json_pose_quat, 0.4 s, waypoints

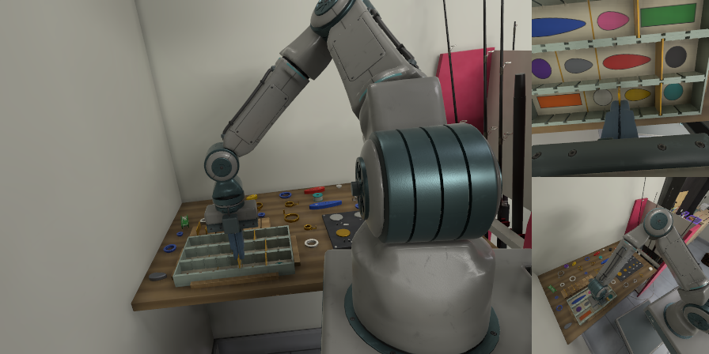R 376 -297 53, 0 0 -100, -98 -19 0, 1. Base. Camera 141 342 485, 21 -91 -35, -98 -18 -12
{"arm": {"position": [0.376, -0.297, 0.053], "rotation": [0.000, -0.772, 0.636, 0.003], "gripper": 0.001}, "base": [0.000, 0.000, 0.000]}

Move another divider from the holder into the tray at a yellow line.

{"arm": {"position": [0.376, -0.297, 0.042], "rotation": [0.000, -0.772, 0.635, 0.002], "gripper": 0.000}, "base": [0.000, 0.000, 0.001]}
